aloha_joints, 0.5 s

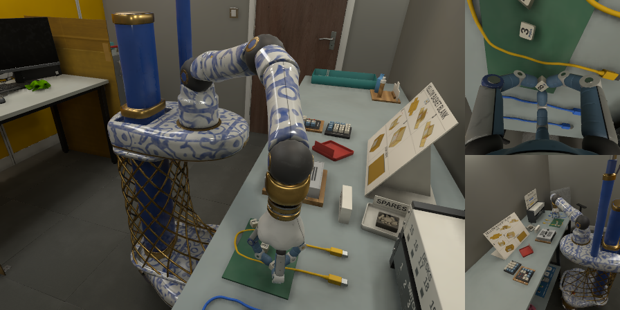R joints 30 67 -42 63 43 65 -56, 445 -459 30, -1 0 -100, 96 -27 -1, 18, tips 0 -18 132, 14 8 133, -16 8 132. Torso joints 547. Base. Camera 492 -889 521, -28 83 -48, 94 33 2
[0.516, 1.163, -0.740, 1.107, 0.751, 1.132, -0.973, 0.13, 0.000, -0.018, 0.132, 0.014, 0.008, 0.133, -0.016, 0.008, 0.132, 0.547, 0.000, 0.000, 0.000]

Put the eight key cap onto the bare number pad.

[0.295, 0.951, -0.791, 1.341, 0.694, 1.132, -1.080, 0.02, 0.000, -0.016, 0.131, 0.011, 0.006, 0.130, -0.013, 0.007, 0.131, 0.548, 0.000, 0.000, 0.000]
